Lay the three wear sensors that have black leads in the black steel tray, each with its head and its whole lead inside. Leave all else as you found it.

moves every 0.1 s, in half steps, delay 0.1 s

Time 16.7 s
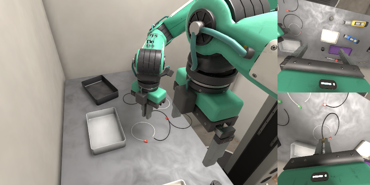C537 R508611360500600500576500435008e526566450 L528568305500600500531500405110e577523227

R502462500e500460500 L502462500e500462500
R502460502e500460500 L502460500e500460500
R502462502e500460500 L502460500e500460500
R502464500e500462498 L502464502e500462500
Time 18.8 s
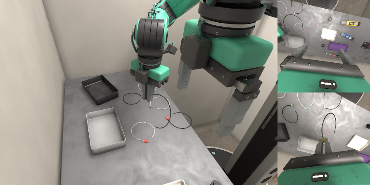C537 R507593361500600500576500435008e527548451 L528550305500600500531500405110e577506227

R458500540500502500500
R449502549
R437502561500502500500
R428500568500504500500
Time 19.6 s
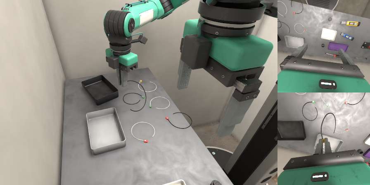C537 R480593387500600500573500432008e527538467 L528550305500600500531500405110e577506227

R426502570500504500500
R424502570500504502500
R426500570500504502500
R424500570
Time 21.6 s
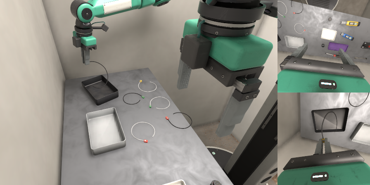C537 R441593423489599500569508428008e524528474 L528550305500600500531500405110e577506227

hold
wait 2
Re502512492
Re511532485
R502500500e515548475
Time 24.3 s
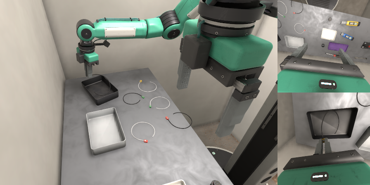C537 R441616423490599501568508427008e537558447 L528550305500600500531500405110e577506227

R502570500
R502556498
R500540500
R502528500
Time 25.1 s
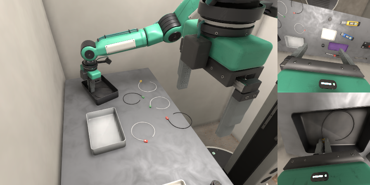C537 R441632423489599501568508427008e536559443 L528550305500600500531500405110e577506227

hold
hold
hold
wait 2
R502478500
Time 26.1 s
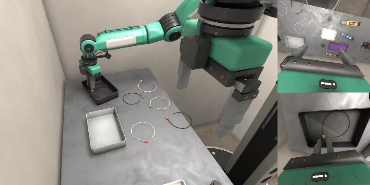C537 R443619423491600500575507434023e538559448 L528550305500600500531500405110e577506227

R579458490503452482500
R597480487503444486500
R601494487500438494500
R601502487500436498500
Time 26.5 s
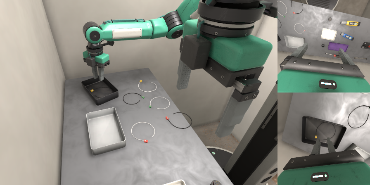C537 R459613420499600501593501463024e546560459 L528550305500600500531500405110e577506227

R599504485500436498500
R595504485500438498500
R597504487500438500500
R599502487500438500500
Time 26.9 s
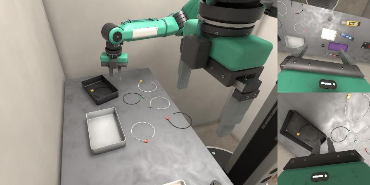C537 R479613417499600501600501509024e557560472 L528550305500600500531500405110e577506227

R601504485500436498500e542488548
R599516485500440498500
R591534487500448498500
R565558491500458498500
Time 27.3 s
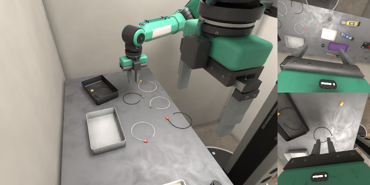C537 R500615414499600501586500551024e565557481 L528550305500600500531500405110e577506227

R534574496498470500500
R514570499498484500500
R504550500
R502526500
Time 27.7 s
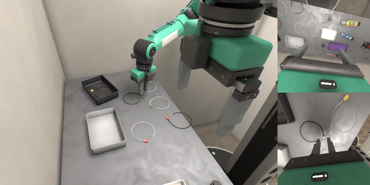C537 R506630413500600500575500567024e568558481 L528550305500600500531500405110e577506227

R502508500
hold
hold
R504502498
R506506498
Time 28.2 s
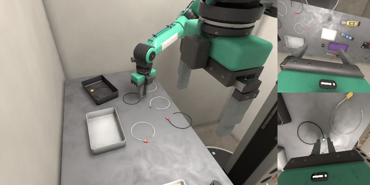C537 R506631413500600500575500566024e568559480 L528550305500600500531500405110e577506227

R508508496
R510508497
R508508498
R504510500
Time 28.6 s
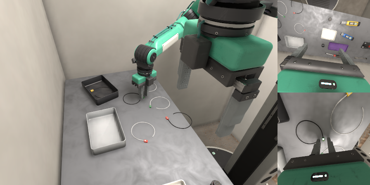C537 R508632412500600500575500566024e569559480 L528550305500600500531500405110e577506227

R502510500
R502510500
R502512500
R502512500
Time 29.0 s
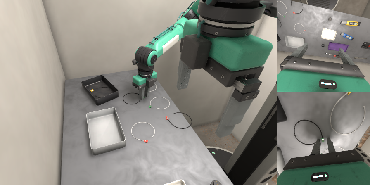C537 R508634412500600500575500566024e569559480 L528550305500600500531500405110e577506227

R502500500
hold
hold
hold
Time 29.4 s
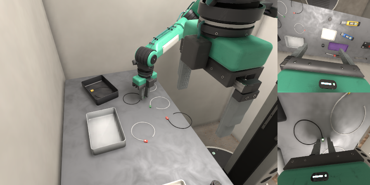C537 R508634412500600500575500566024e569559480 L528550305500600500531500405110e577506227

hold
hold
R500502500500500500483
hold
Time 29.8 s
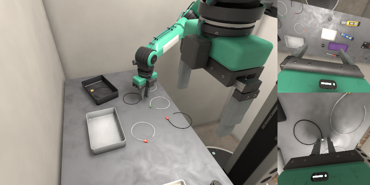C537 R508634412500600500575500566016e569559480 L528550305500600500531500405110e577506227

R502500500
hold
hold
R502502500500500500497
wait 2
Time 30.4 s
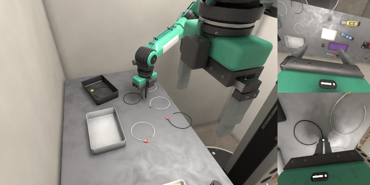C537 R508634412500600500575500566008e569559480 L528550305500600500531500405110e577506227

R502482500
R502460500
R502438502
R502422500
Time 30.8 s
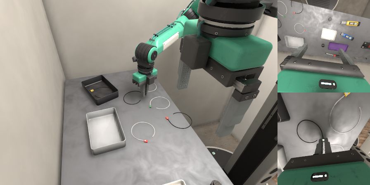C537 R508624413500600500575500566008e568557482 L528550305500600500531500405110e577506227

R500408500500506500500
R500400500498514498500e487484513
R492396504500526498500e486490505
R478402505500534500500e476494495
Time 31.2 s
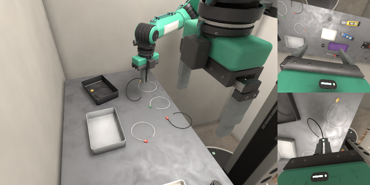C537 R507602413500600500583500555008e565553486 L528550305500600500531500405110e577506227

R448422505500540500500e465500478
R419448508500542498500e454506464
R401474509500544498500e448510453
R395492511500544500500e449510449
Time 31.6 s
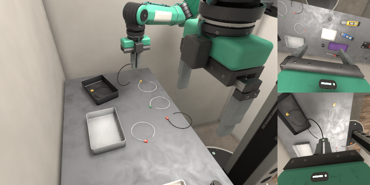C537 R491592414500600500595500530008e556554479 L528550305500600500531500405110e577506227

R395502511500542500500
R399504511500540500500
R409504511500534502500
R423504508502526502500
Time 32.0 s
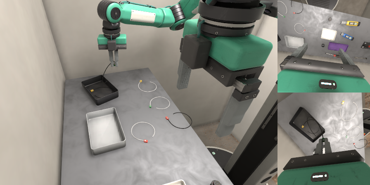C537 R468593417501600499600499499008e545554469 L528550305500600500531500405110e577506227

R442502507502516502500
R460502504500510502500
R480502503
hold
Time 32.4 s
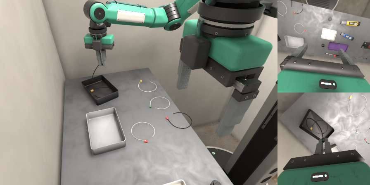C537 R460593418500600500600499492008e539553464 L528550305500600500531500405110e577506227

hold
hold
hold
hold
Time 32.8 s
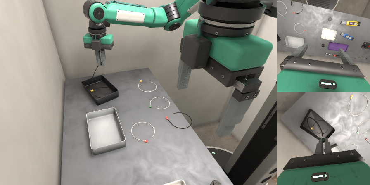C537 R460593418500600500600500493008e539553464 L528550305500600500531500405110e577506227

hold
hold
hold
R502518500
R502538500502500500500
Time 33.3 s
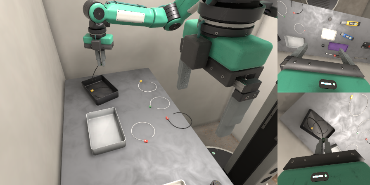C537 R460594418500600500600500493008e540553464 L528550305500600500531500405110e577506227

R502558500
R502568500
R502578500
R502584500500502502500
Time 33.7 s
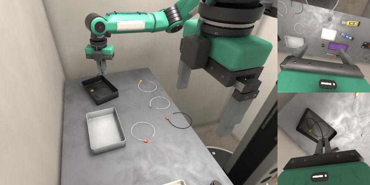C537 R460609418500600501600500493008e542556462 L528550305500600500531500405110e577506227

R502586500
R502582500
R502572500
R502558500
